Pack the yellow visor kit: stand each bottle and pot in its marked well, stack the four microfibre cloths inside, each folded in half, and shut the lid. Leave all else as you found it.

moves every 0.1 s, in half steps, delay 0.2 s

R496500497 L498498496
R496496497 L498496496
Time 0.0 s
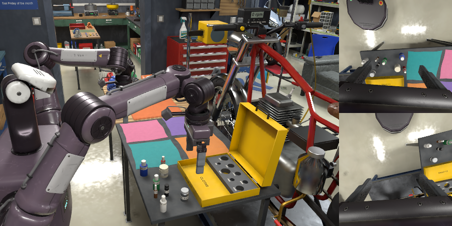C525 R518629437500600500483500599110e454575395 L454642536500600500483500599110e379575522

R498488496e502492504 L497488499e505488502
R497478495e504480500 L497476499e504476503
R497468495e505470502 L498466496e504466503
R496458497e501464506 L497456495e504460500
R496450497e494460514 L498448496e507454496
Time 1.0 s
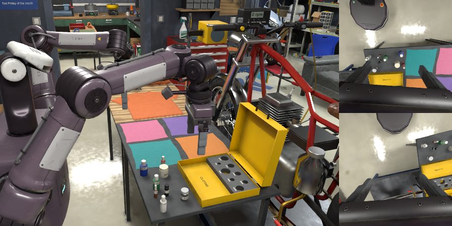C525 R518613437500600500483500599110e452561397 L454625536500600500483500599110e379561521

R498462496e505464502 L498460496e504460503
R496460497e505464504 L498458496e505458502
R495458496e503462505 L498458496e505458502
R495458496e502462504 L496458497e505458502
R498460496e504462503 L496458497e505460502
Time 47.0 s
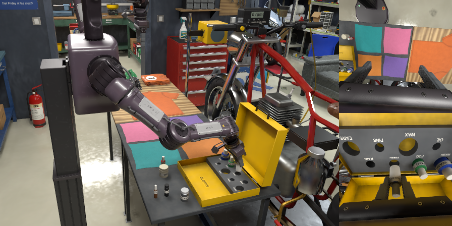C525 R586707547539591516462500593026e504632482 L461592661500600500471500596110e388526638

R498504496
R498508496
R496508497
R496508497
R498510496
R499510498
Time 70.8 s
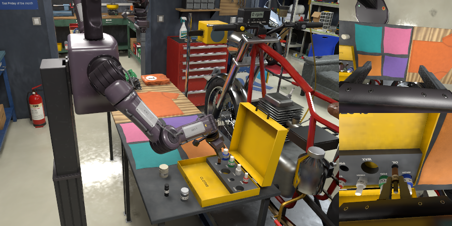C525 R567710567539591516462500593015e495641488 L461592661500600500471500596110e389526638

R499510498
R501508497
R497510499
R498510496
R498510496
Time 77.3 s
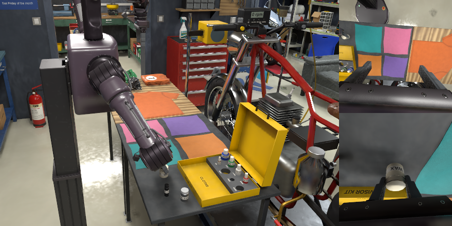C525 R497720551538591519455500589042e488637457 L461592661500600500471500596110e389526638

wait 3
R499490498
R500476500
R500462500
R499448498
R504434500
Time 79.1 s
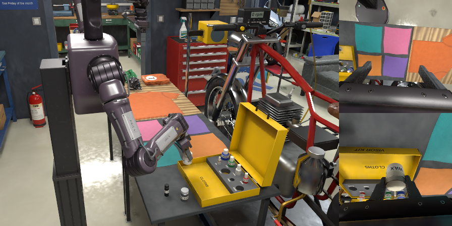C525 R527700551538591518458500591042e476647462 L461592661500600500471500596110e389525638

R589498498499504498500e545484526
R585498498
R582498497502502499500
R575498496502504499500
R566500497
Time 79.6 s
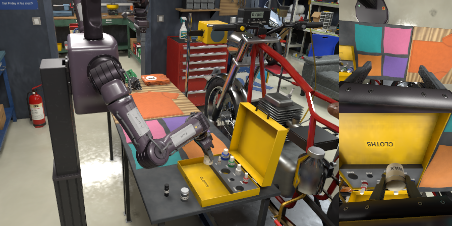C525 R552700551539591516460501592042e486645471 L461592661500600500471500596110e389525638

R555508498
R544516497500502500500
R528520497
R515524499
R506520499
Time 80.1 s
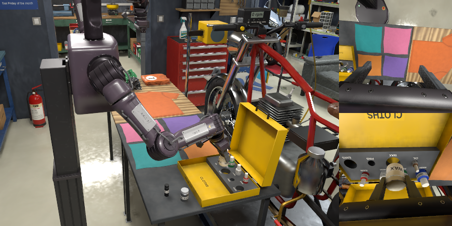C525 R570703551539591516462500593042e494641478 L461592661500600500471500596110e389525638

R501514497
R498506496
hold
hold
hold
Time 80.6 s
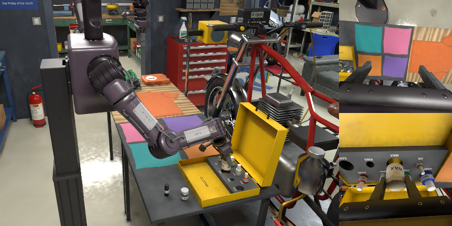C525 R573708551539591516463500593042e495641479 L461592661500600500471500596110e388525638

R498504496
R496508497
R496510497
R498508496
R498508496
R499510498
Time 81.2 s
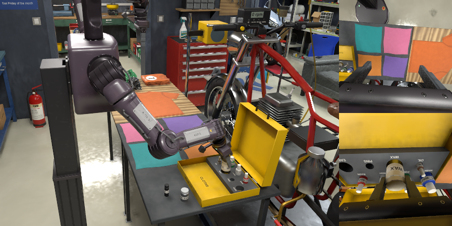C525 R572709551539591516463500593042e494641479 L461592661500600500471500596110e389525638

R499510498
R497508499
R497510499
R498510496
R498508496
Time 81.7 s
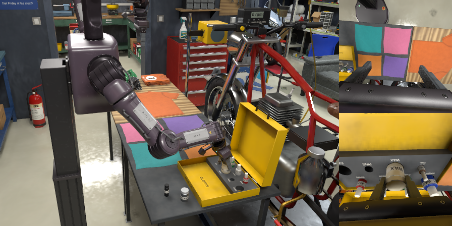C525 R572712551539591516462500593042e494641479 L461592661500600500471500596110e389525638

R498508496
R499508498
R499510498502500499500
R497510499
R496510497
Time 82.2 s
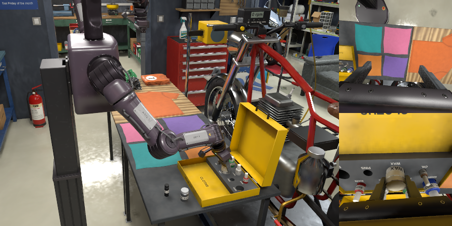C525 R572716551539591516462500593042e494641480 L461592661500600500471500596110e389525638

R499508498
R499506498
R497502499
R497500499
hold
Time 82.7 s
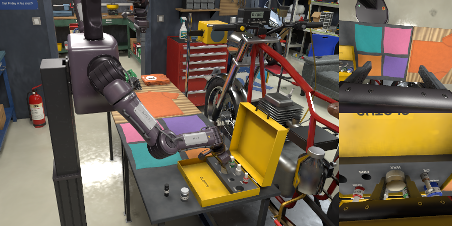C525 R572719551539591516462500593042e494642480 L461592661500600500471500596110e389525638

hold
R499500498500500500510
R499500498500500500508
hold
hold
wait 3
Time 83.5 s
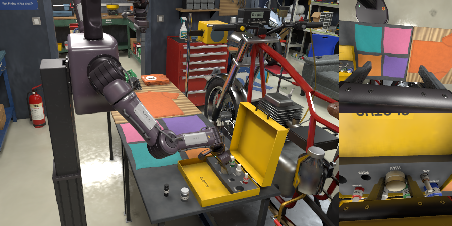C525 R572719551539591516462500593050e494642481 L461592661500600500471500596110e389525638

hold
R498496496
R498488496
R499476498
R499460498e508492494
R496446497
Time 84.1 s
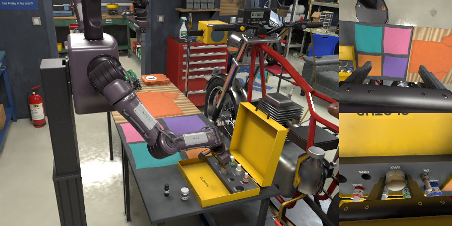C525 R572718551539591516462500593050e494642480 L461592661500600500471500596110e389525638

R487434493
R472434485500500500497
R449456473
R427482460
R415496455
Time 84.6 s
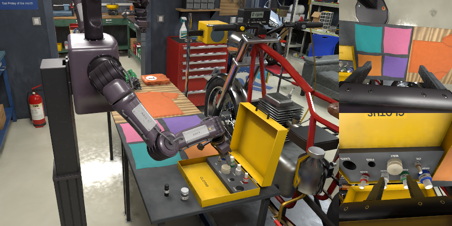C525 R569703550540590516462500593050e493641476 L461592661500600500471500596110e389525638

R415500455500500500495e457504439
R416502456e459496440
R416504456499500503497
R416504456
R416502456500500500500
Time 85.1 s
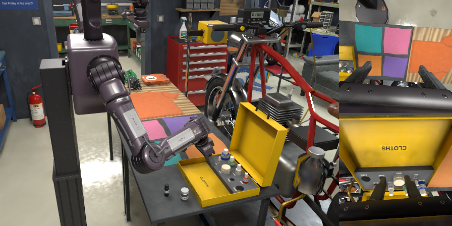C525 R548701539540590516462500593042e481643459 L461592661500600500471500596110e389526638

R413502456
R413502456500500500495
R416502456
R417502458e481436438
R418504460
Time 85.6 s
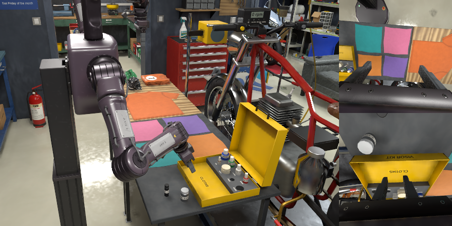C525 R524701527540590516463500593034e468636440 L461592661500600500471500596110e389525638

R423508462500500500497
R436524468
R453540475
R474548485
R490548494
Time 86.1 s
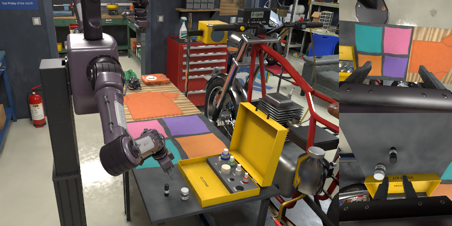C525 R505703517539591516463500593031e464619427 L461592661500600500471500596110e389525638

R497544499
R498536501
R497526499
R497516499
hold
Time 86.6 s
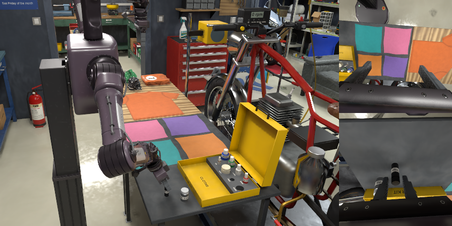C525 R500717514539591516463500593031e462623428 L461592661500600500471500596110e389525638

hold
hold
R499500498500500500492
hold
hold
hold
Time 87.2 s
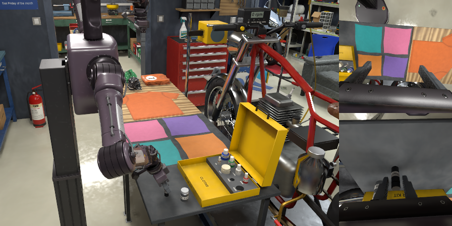C525 R500719514539591516463500593031e462624429 L461592661500600500471500596110e389525638

R497500499500500500492
hold
R497500499500500500492
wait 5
R498488501
R498474501
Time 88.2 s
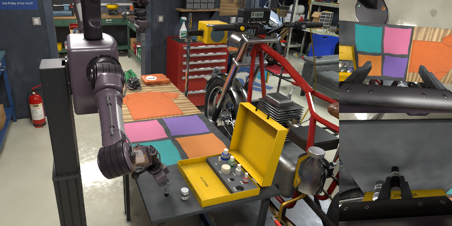C525 R500719514539591516463500593019e462624429 L461592661500600500471500596110e389525638

R499458498
R502446499
R510434502
R522428507
R548446513e518506509
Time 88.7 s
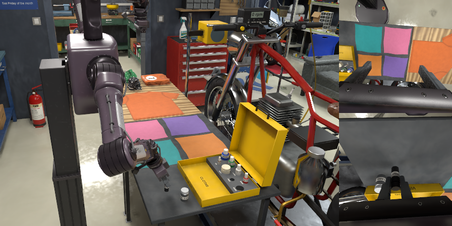C525 R500712514539591516463500593019e463620427 L461592661500600500471500596110e389525638

R575470517
R588488521
R588498521
R587500524
R587498524
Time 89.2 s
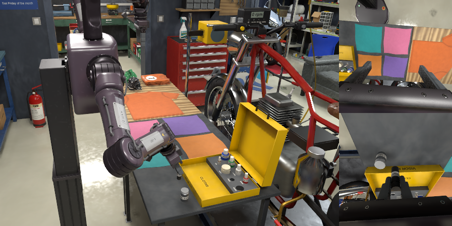C525 R516699518540590516463500593019e467624431 L461592661500600500471500596110e389525638

R588498521
R589500523e546526553
R587500524e550518552
R589498523
R586498522
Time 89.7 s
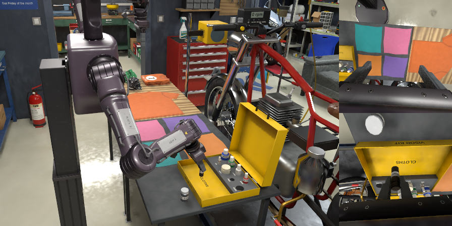C525 R541699525539591516463500593019e477636446 L461592661500600500471500596110e389525638

R584498521
R576498519
R567500516
R557508513
R546518510
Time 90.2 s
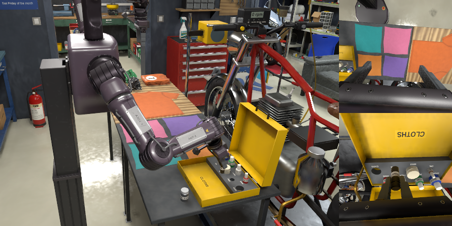C525 R565699532539591516463500593019e489638460 L461592661500600500471500596110e389525638

R529526507
R515526503
R506522499
R501514497
R497506499
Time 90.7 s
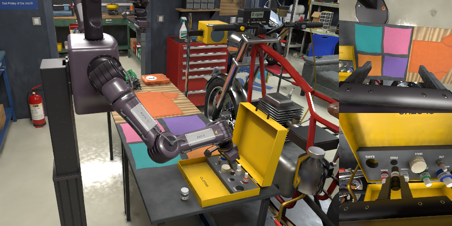C525 R577705535539591516463500593019e494638468 L461592661500600500471500596110e389526638

R497502499
hold
hold
hold
R496502497
R496508497
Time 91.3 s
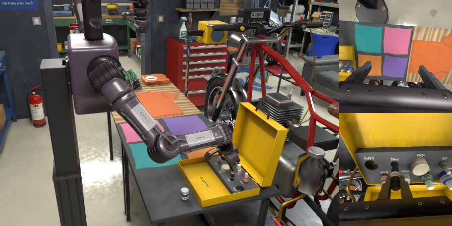C525 R577707535539591516463500593019e494638469 L461592661500600500471500596110e389526638

R498510496
R499510498
R499510498
R499510498
R497510499
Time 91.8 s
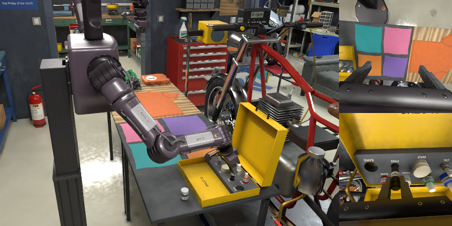C525 R577709535539591516463500593019e494638469 L461592661500600500471500596110e389526638

R497510499
R499510498
R499508498
R497508499
R496510497
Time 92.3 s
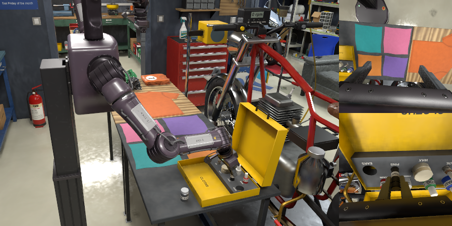C525 R577713535539591516463500593019e494639470 L461592661500600500471500596110e389526638

R498510496
R499510498
R499510498
R497508499
R497508499
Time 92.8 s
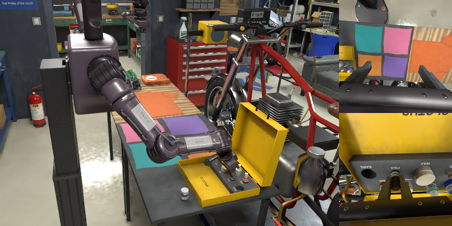C525 R577716535539591516463500593019e494639470 L461592661500600500471500596110e389526638

R497508499
hold
hold
R499500498500500500510
R498500496500500500508
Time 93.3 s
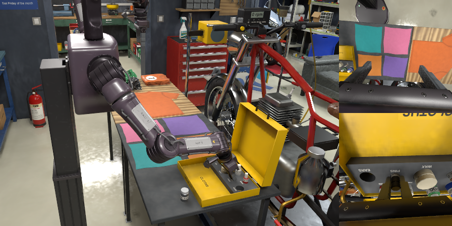C525 R577718535539591516463500593019e494639471 L461592661500600500471500596110e389526638

hold
hold
hold
hold
hold
hold
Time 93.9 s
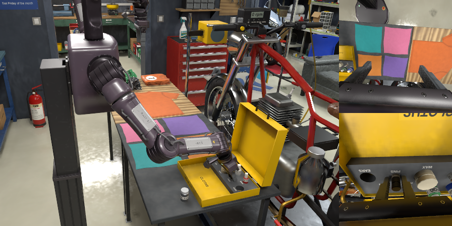C525 R577718535539591516463500593027e494639471 L461592661500600500471500596110e389526638

R497488499
R499476498
R499464498
R497452499
R493440495e506488486
R481436490500500500504
